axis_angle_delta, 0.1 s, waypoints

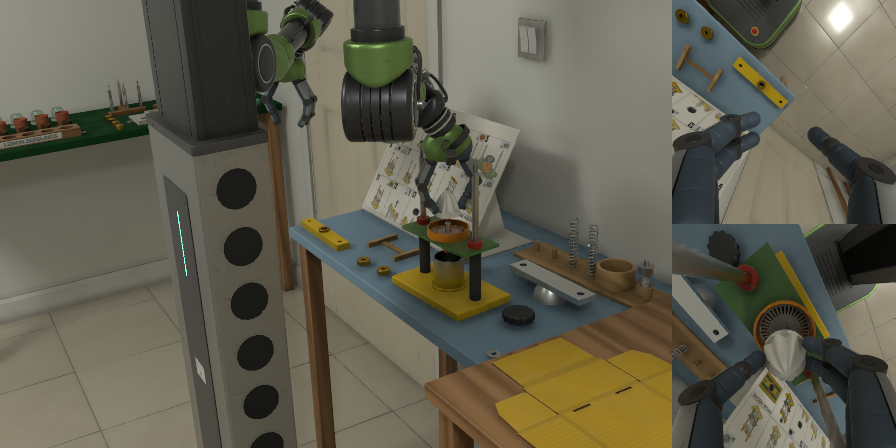R 335 -6 186, 0 1 -100, -91 42 0, 37, tips 0 -27 145, 12 27 146, -12 27 146. L 223 449 280, 0 0 -100, -62 78 0, 49, tips 0 33 145, 12 -32 146, -12 -32 146. Base. Camera -492 -1212 732, 41 84 -37, 89 -46 -7

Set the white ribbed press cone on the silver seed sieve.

right position: -0.6 -1.2 -0.7; rotation: -0.99 -0.13 -0.02 0.4; gripper: 2.3; thumb: 0.0 1.2 -0.3; index: 0.0 -1.0 -0.3; middle: 0.0 -1.0 -0.3
left position: -0.1 0.0 0.0; rotation: -0.45 0.65 -0.62 0.5; gripper: 4.9; thumb: 0.0 0.0 0.1; index: 0.0 0.1 0.0; middle: 0.0 0.0 0.0
base: 0.0 0.0 0.0
